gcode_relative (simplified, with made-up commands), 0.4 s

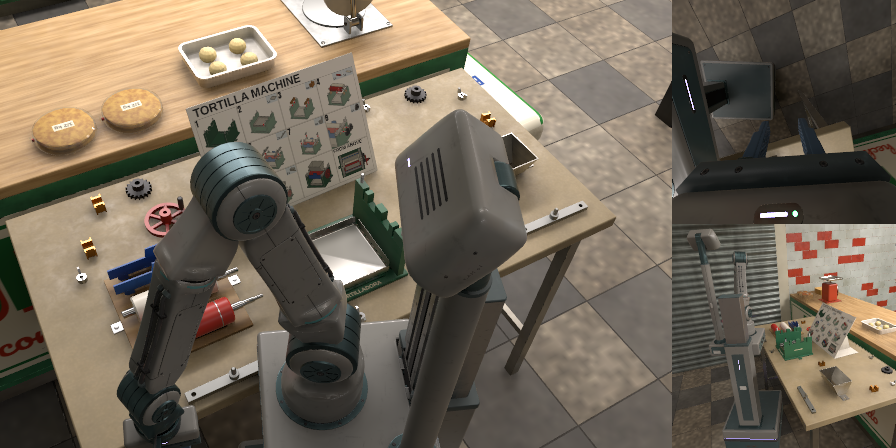R 325 100 935, 0 0 -100, 99 12 0, 40. Base. Camera 158 596 2103, -11 -64 -76, -99 13 4

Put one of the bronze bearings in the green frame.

G91 G1 X22.6 Y-54.5 Z-3.2 A0.1 B0.1 C-16.2 S40.4
